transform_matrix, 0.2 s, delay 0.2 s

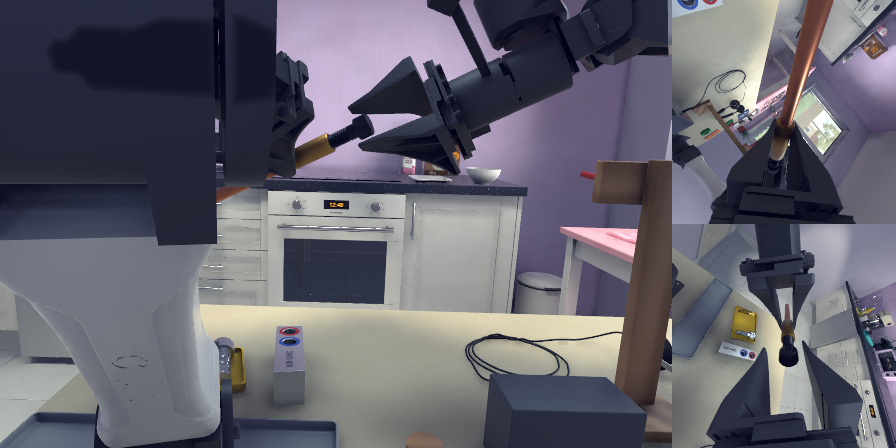R 285 172 302, 25 86 -44, 58 23 78, 46. L 320 258 258, 64 -65 -41, 65 16 75, 21. Camera -198 197 288, 98 0 -19, 1 -100 3
right matrix: -0.774 0.583 0.247 0.285 0.450 0.231 0.863 0.172 0.446 0.779 -0.441 0.302; gripper: 0.046
left matrix: 0.415 0.646 0.641 0.320 0.745 0.164 -0.647 0.258 -0.523 0.745 -0.413 0.258; gripper: 0.021

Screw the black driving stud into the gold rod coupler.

right matrix: -0.968 0.054 0.246 0.287 0.244 0.437 0.866 0.163 -0.061 0.898 -0.436 0.295
left gripper: 0.011
